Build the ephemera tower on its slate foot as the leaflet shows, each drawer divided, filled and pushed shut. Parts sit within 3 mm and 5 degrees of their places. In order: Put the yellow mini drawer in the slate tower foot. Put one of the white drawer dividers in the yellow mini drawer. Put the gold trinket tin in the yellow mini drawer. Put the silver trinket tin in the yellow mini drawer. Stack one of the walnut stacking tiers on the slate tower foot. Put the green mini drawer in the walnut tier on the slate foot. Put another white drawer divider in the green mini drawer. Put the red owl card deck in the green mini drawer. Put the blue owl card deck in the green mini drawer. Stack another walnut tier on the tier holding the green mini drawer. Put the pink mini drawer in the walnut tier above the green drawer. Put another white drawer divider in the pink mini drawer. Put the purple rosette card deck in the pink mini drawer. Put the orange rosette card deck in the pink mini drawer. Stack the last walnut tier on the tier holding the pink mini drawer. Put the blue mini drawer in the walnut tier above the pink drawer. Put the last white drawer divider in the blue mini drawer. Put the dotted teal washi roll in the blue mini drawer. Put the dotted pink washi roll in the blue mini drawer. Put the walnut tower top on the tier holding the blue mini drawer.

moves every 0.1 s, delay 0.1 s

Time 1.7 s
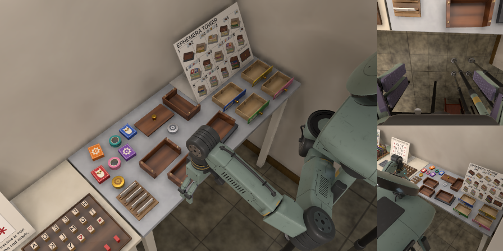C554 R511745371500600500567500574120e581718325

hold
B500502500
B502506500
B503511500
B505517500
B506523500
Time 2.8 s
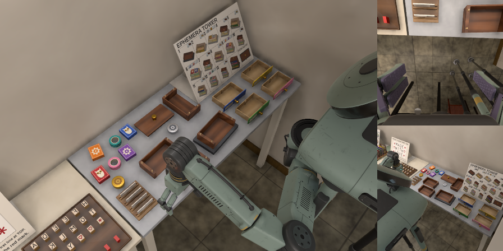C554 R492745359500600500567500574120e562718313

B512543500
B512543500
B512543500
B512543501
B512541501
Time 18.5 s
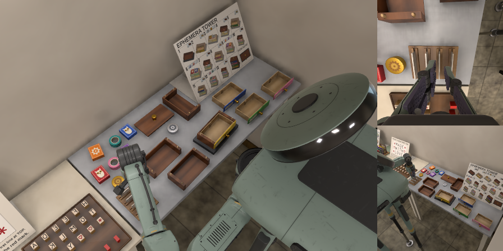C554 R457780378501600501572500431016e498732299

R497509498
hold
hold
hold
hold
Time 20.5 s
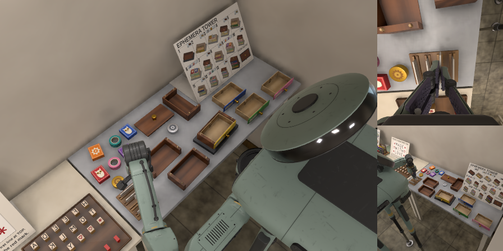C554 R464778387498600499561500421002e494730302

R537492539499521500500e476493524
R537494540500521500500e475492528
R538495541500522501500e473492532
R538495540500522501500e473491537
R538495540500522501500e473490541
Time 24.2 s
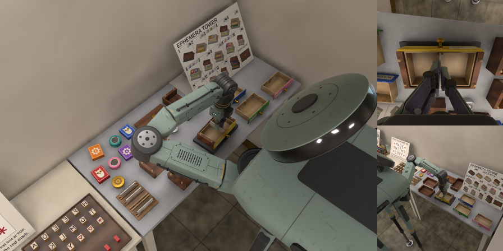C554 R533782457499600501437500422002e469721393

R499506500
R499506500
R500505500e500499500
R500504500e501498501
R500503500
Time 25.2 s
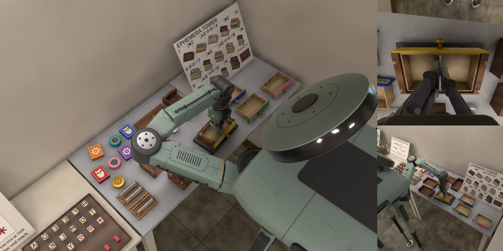C554 R532785457500600500437500422007e468723393

hold
hold
R500494500
R499484500500500500540
R491476495500499500540
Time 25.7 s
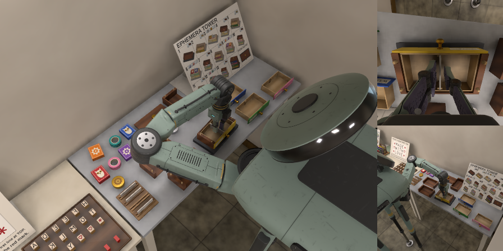C554 R532784457500600500437500422015e468722392

R479474487500497500540e497489472
R466481479500495500540e495494458
R458492474499493500534e494502450
R453499472499492500500e495509445
R451501471500492500500e499511445
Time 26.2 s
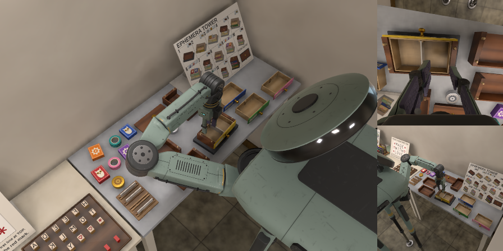C554 R517775448500600500444500417047e466721370

R451501470500493500500e503510447
R452502471499493500500e505510450
R452502471499493501500e508508455
R452502471500492501500e510509457
R452501471500492501500e511509461
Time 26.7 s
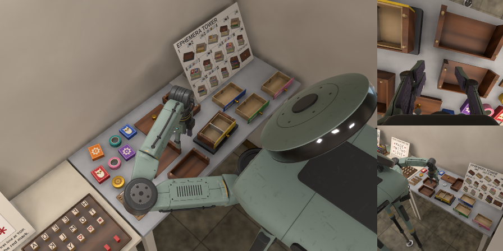C554 R489775431500600501457501410059e468727344

R451501470499492500500e512507464
R451502470499493500500e512507469
R451502471500493501500e512506473
R452501471500493501500e511504478
R452501471499492501500e510502481
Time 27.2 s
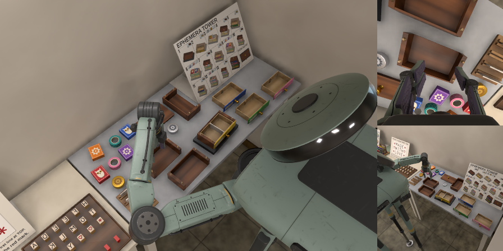C554 R463776416501600501470501405059e474731328

R452502471499493501500e508504485
R452502471500493501500e507503488
R455503473500493501500e505501492
R457506475500493501500e503502495
R468510481500495501500
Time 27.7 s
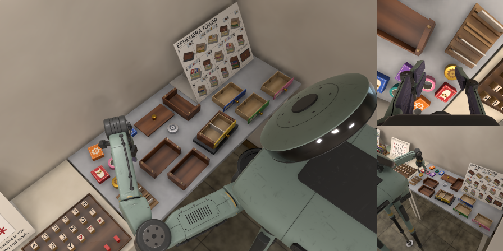C554 R439778402501600500482500402059e477732322

R483514490
R494511498
R499506500
hold
hold
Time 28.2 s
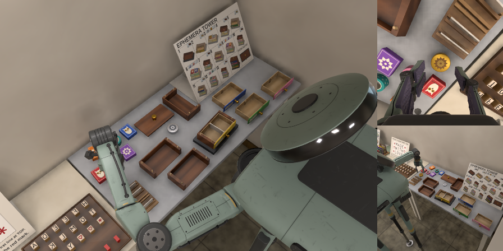C554 R434782399500600500484500401059e477735321

R500501501500499500500
R500510500
R500519499
R500523499499500500500
R500520500499500500484
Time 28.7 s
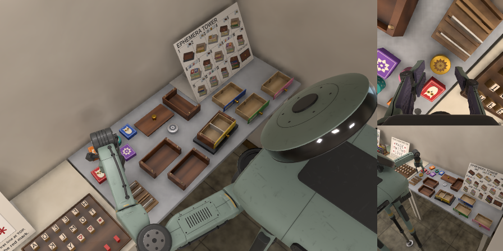C554 R434787399500600500485500401059e477738321

R501512500e500503500
Re500499500
R500501500
hold
hold
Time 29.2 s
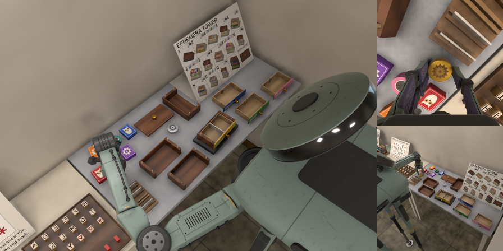C554 R434792399500600499485499401047e477739321

R500500500500500500494
hold
hold
R500490500
R502479501500499500500
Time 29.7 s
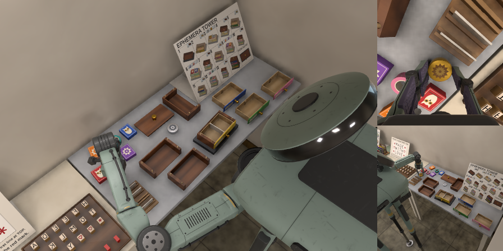C554 R434791399500600499485499401047e477739321

R510468506500497500500e499483503
R520465512500494500500e500478503
R532471518500490500500
R541480524500486499500
R546490527500485499500e496490508
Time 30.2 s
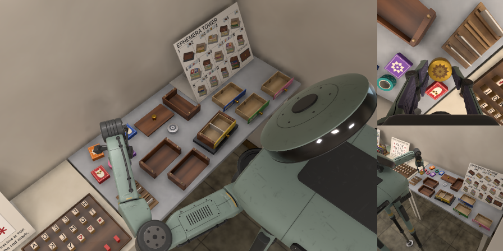C554 R447776406499600500499500400047e477731323

R547495527500485499500e495489511
R547496527500485499500e494488513
R548496528501484499500e492490518
R547496527501484500500e492488520
R547497527501485500500e492486523
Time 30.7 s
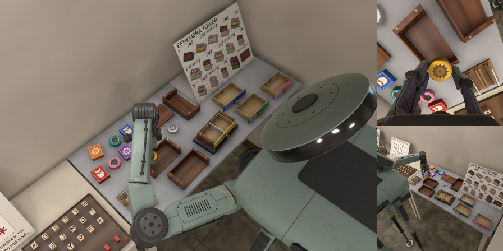C554 R471773420499600500527500404047e474724330

R547496527500485499500e491484528
R547496528500485499500e491483531
R546496528500485499500e492482534
R548496528501485499500e494481537
R547497527501484499500e496480540
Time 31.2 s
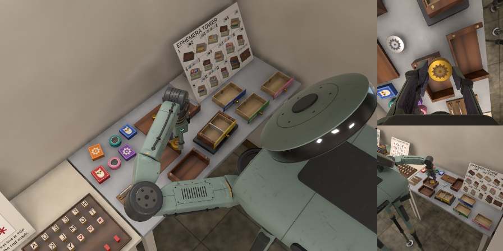C554 R496771433500600499552500415047e470714348

R547498527501484499500e497483543
R546499528500485499500e494496550
R547500528500485500500e495500554
R542502525501486500500e496508551
R537505521501488500500e499507545
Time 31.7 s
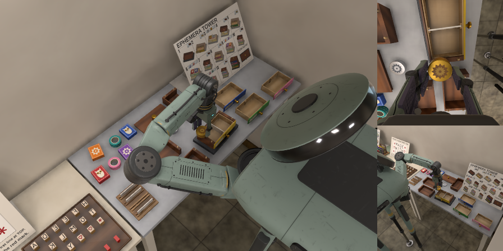C554 R521771447499600499573500432047e469711374

R523510514501493499500e500507528
R511512506500496499500
R503508501
hold
hold
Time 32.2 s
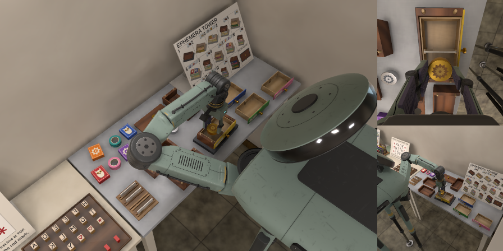C554 R527775450500600500578500438047e469713382

hold
R500505500
R500510500
R500512500
R500511501
R500509500
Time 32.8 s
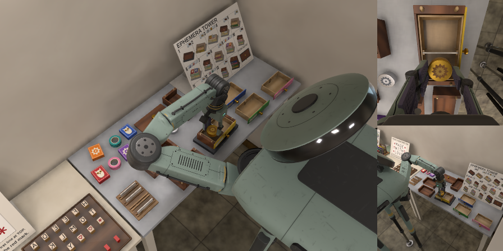C554 R527779450500600500578500437047e468715382

R500508500500500500514
R500504500500500500504
hold
hold
hold
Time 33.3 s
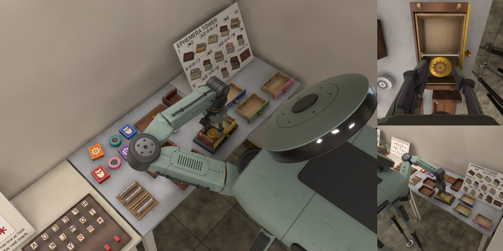C554 R527782451500600500578500437051e468716383

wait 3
R500499500
R500498500500500500469
R500498500
hold
hold
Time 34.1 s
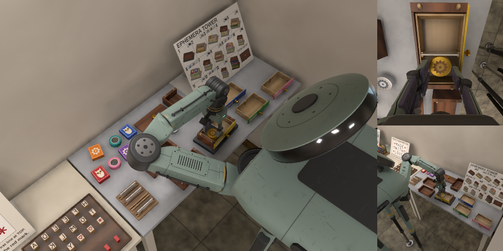C554 R527781450500600500578499437031e468716383

hold
hold
hold
R501502501
R502504502
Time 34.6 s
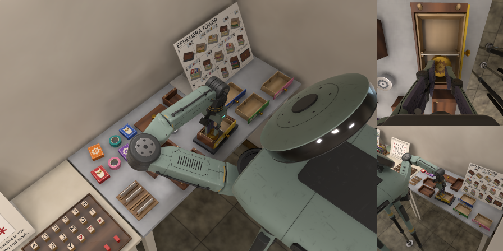C554 R528781451500600500578500437020e468716383

R502507502
R500508501
R499505499
hold
R499502499
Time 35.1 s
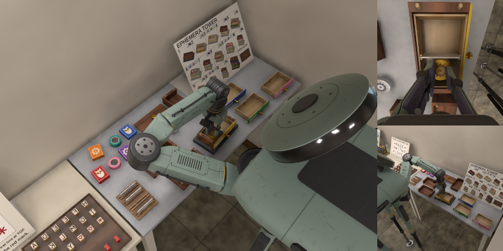C554 R528783451500600500578500437020e468717383

R499502498
hold
R499501499500500500500
R499496499e501495498
R499491499
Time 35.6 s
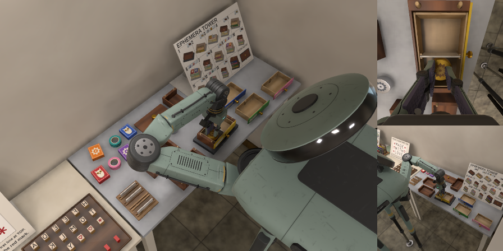C554 R527782450500600500578500437020e468717383

R500488500
R500489500
R500494500
hold
hold
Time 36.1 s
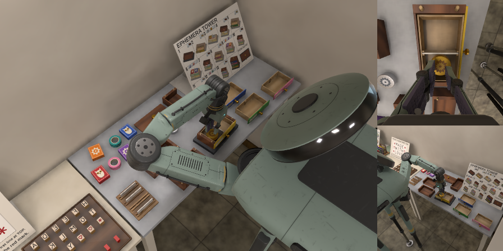C554 R527779450500600500578500437020e468715382

R498491501500500500540
R493482502
R479481506
R464488510e499500487
R454497513e498505487
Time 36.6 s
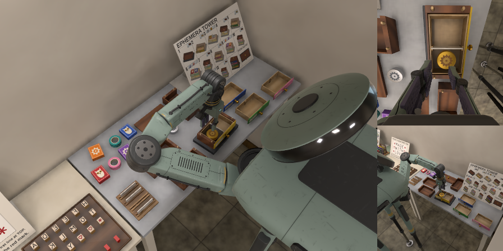C554 R516772454500600500578500437046e468714378

R450505514e496510488
R448509514e496513492
R448510514e497511495
R452512513e497511498
R458514512e497511499
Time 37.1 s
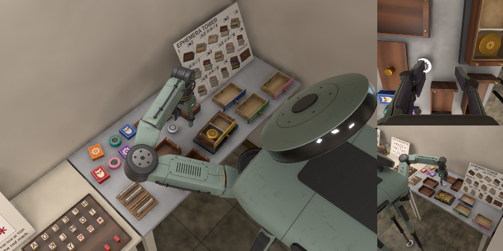C554 R493776461501600500578499437060e466720375

R473515508e498509501
R487515504
R497510501
hold
hold
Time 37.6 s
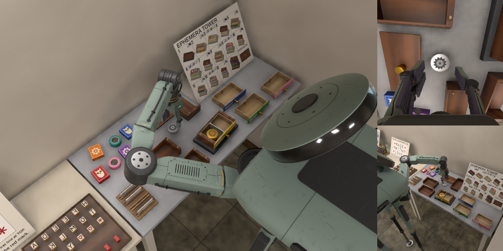C554 R485782463500600500578500437060e465723375

hold
R500506500
R500512501
R501518501
R501519501
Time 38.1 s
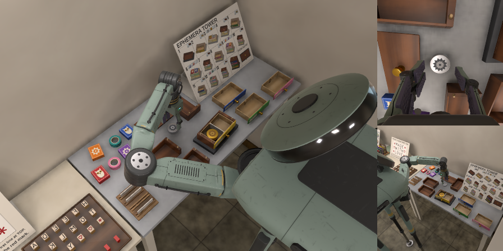C554 R485787463500600500578500437060e465726375

R501517500
R500512501500500500483e499503499
R500506501
R500503500
hold
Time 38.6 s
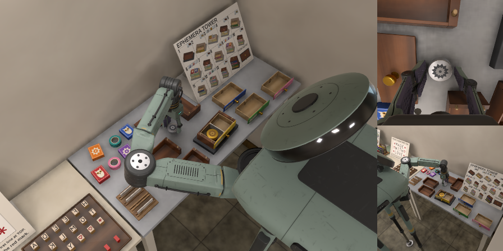C554 R486792463500600500578500437048e464728376

hold
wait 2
R499500500500500500494
hold
R500500500
hold
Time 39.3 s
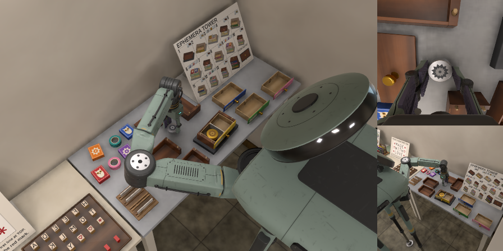C554 R486792463500600500578500437047e464728375

hold
R501489500
R503477500
R511465500
R523461501e505478506
R537466501e506477511
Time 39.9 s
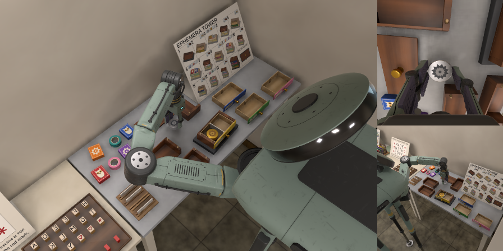C554 R490779463500600500578500438047e466722376

R548476501e506481515
R553485501e506485520
R556491501e507488524
R557495501e508489527
R556499501e509491530
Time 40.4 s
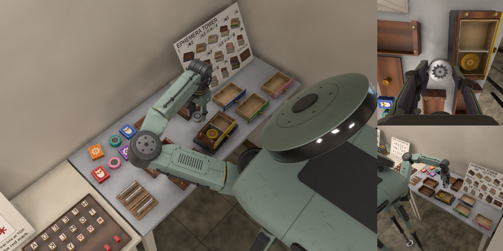C554 R521771463499600500578500437047e470713387

R553502501e510493531
R546506501e510495528
R530510500
R514512500
R504508500
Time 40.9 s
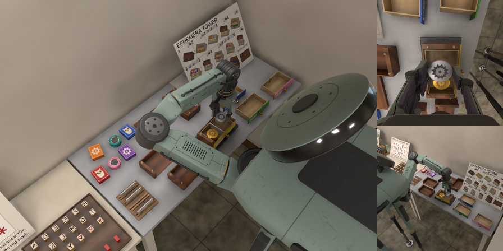C554 R537775463500600500578500437047e474711399

hold
hold
hold
R499505500
R499510500
R500512500
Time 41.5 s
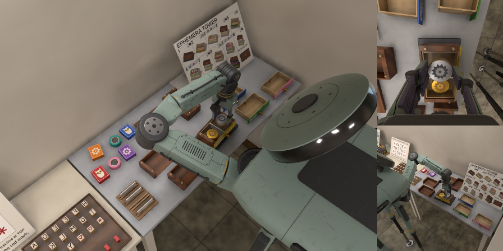C554 R537777463500600500578500437047e473713399

R500511500
R500509500
R500507500500500500514
R500504500500500500504
hold
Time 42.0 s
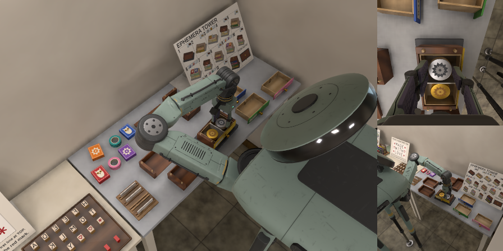C554 R537782463500600500578500437051e473715400

hold
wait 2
R498491498500500500469
R495481494e500490490
R484479483e495490473
R473483471500501500500e489496455
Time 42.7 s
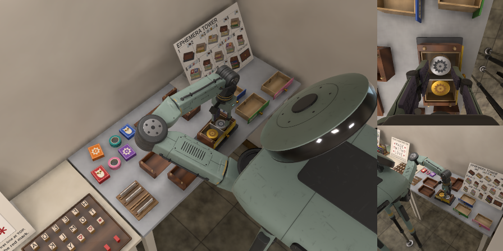C554 R534775460500600500578500437032e472712395

R465492462e487505444
R462498459e489510439
R461501457499501500500e493512436
R463502459e497515438
R461502458e503515437
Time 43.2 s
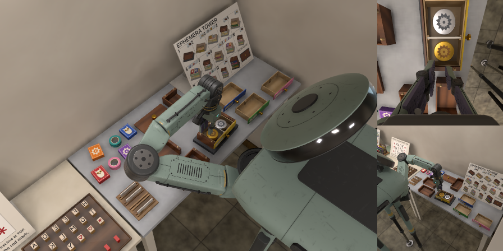C554 R515774440500600501577500436020e467717363

R461503458499501500500e508515438
R462502458
R462503459499501501500
R465506462500501501500e518518450
R468508466e519516456
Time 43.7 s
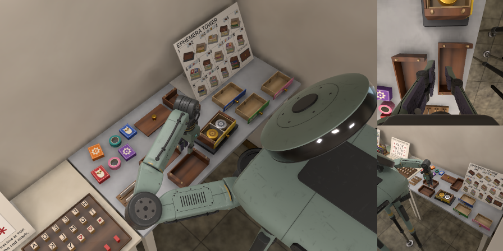C554 R495775419500600501576500435020e473727331

R479512477499501500500
R490514489
R497510497
hold
hold
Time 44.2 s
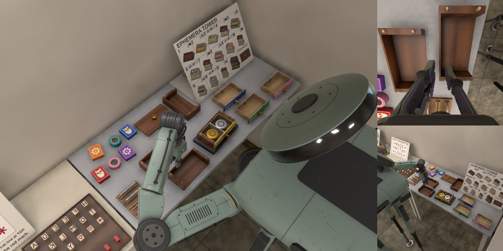C554 R489780412500600500575500434020e476732324

hold
R501507502
R501514502500499501500
R501518502
R500518501
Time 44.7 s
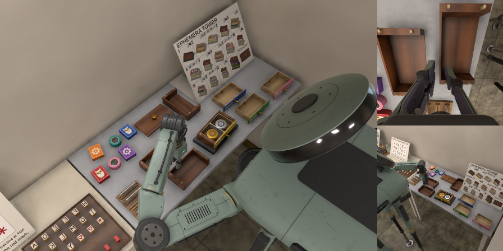C554 R489786413499600500576500435020e476734324

R500516500
R500514500500500500480
R500509500
R500504500e500499499
hold
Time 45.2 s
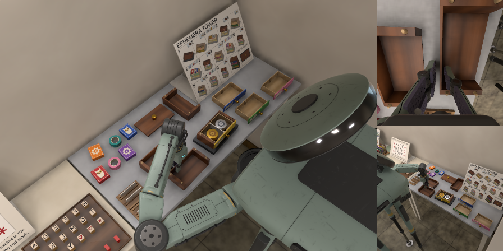C554 R489791413500600500576500435010e475737324

hold
hold
hold
hold
R500488500
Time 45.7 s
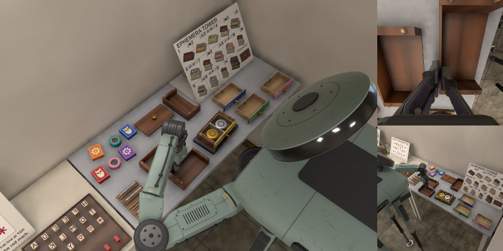C554 R489791413499600500576500435003e475736324

R501478501
R502466503
R505460508e496476510
R512460519e490472524
R519468530e486472538
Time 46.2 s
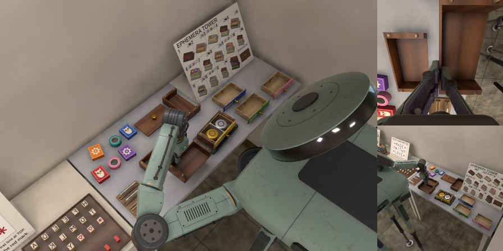C554 R493772418499600500576501435003e474727329

R525481539500499499500e484476549
R527492543e485481553
R528497544500499500500e487484556
R528499543500499500500e492485556
R529499544e495487557
